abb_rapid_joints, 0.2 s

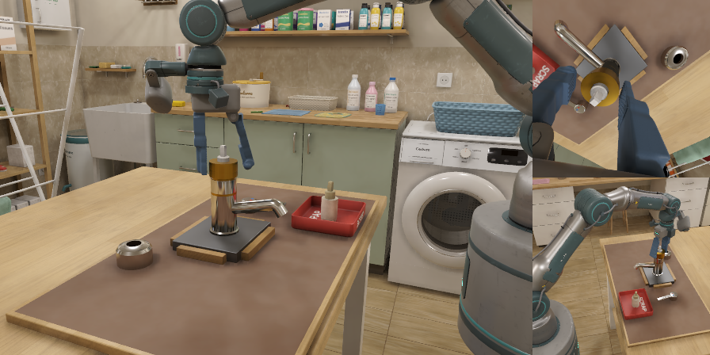R joints -36 41 69 0 70 83, 572 392 161, 0 0 -100, 73 68 0, 66. Torso joints 159. Camera 49 972 354, 54 -80 -26, -83 -56 1
MoveAbsJ [-35.9,41.4,68.6,0.1,69.6,83.1], vmax, fine, tool0;
g_MoveTo 66.1;
Set_torso [158.7];

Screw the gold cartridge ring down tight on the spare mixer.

MoveAbsJ [-37.0,40.8,69.8,0.2,69.1,58.7], vmax, fine, tool0;
